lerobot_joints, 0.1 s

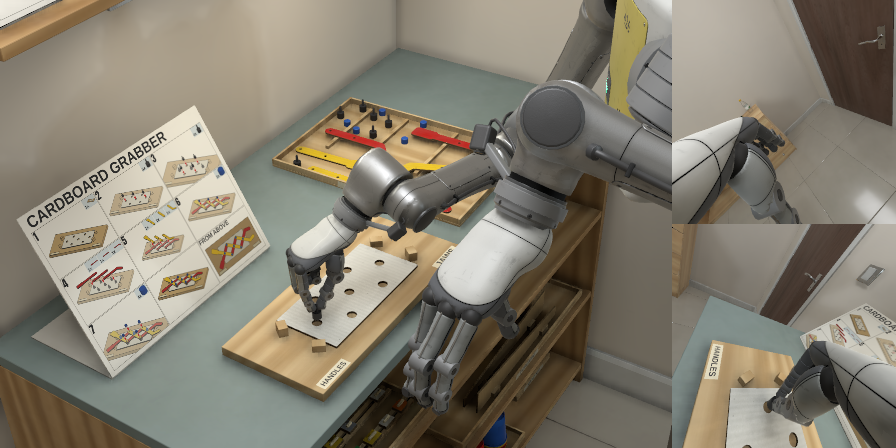R joints 13 19 -46 104 5 -61 28, 549 -56 66, 6 3 -100, 89 46 7, 0, tips 17 42 134, 18 58 136, 7 49 68, -11 46 60. L joints 120 137 -101 137 -107 92 -111, 325 507 480, 0 -1 -100, -64 -76 1, 104, tips 9 10 133, 25 -112 135, 6 -113 135, -11 -113 131. Torso joints 912. Base. Camera 345 1254 1159, 10 -81 -58, -99 -10 -4
{"right_j1.pos": 13.2, "right_j2.pos": 19.1, "right_j3.pos": -45.5, "right_j4.pos": 103.6, "right_j5.pos": 4.7, "right_j6.pos": -60.9, "right_j7.pos": 27.8, "right_grip.pos": 0, "right_thumb_x.pos": 17.1, "right_thumb_y.pos": 41.8, "right_thumb_z.pos": 134.1, "right_index_x.pos": 17.6, "right_index_y.pos": 57.7, "right_index_z.pos": 135.7, "right_middle_x.pos": 6.9, "right_middle_y.pos": 48.5, "right_middle_z.pos": 67.8, "right_ring_x.pos": -11.2, "right_ring_y.pos": 46.4, "right_ring_z.pos": 60.4, "left_j1.pos": 119.7, "left_j2.pos": 136.8, "left_j3.pos": -101.4, "left_j4.pos": 136.8, "left_j5.pos": -107.4, "left_j6.pos": 91.7, "left_j7.pos": -111.2, "left_grip.pos": 100, "left_thumb_x.pos": 8.8, "left_thumb_y.pos": 9.9, "left_thumb_z.pos": 133.1, "left_index_x.pos": 24.9, "left_index_y.pos": -112.5, "left_index_z.pos": 134.8, "left_middle_x.pos": 6.5, "left_middle_y.pos": -112.6, "left_middle_z.pos": 135.3, "left_ring_x.pos": -11.4, "left_ring_y.pos": -113.1, "left_ring_z.pos": 131.3, "t1.pos": 911.8, "forward.pos": 0.0, "left.pos": 0.0, "turn_left.pos": 0.0}

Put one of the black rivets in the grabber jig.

{"right_j1.pos": 12.3, "right_j2.pos": 19.2, "right_j3.pos": -45.5, "right_j4.pos": 102.3, "right_j5.pos": 4.0, "right_j6.pos": -57.5, "right_j7.pos": 27.4, "right_grip.pos": 0, "right_thumb_x.pos": 17.1, "right_thumb_y.pos": 53.8, "right_thumb_z.pos": 130.1, "right_index_x.pos": 19.6, "right_index_y.pos": 45.6, "right_index_z.pos": 131.3, "right_middle_x.pos": 6.9, "right_middle_y.pos": 48.5, "right_middle_z.pos": 67.6, "right_ring_x.pos": -10.6, "right_ring_y.pos": 46.6, "right_ring_z.pos": 60.6, "left_j1.pos": 119.7, "left_j2.pos": 136.8, "left_j3.pos": -101.4, "left_j4.pos": 136.8, "left_j5.pos": -107.4, "left_j6.pos": 91.8, "left_j7.pos": -111.2, "left_grip.pos": 100, "left_thumb_x.pos": 8.8, "left_thumb_y.pos": 9.9, "left_thumb_z.pos": 133.1, "left_index_x.pos": 24.9, "left_index_y.pos": -112.5, "left_index_z.pos": 134.8, "left_middle_x.pos": 6.5, "left_middle_y.pos": -112.5, "left_middle_z.pos": 135.3, "left_ring_x.pos": -11.4, "left_ring_y.pos": -113.1, "left_ring_z.pos": 131.3, "t1.pos": 911.8, "forward.pos": 0.1, "left.pos": 0.1, "turn_left.pos": 0.0}
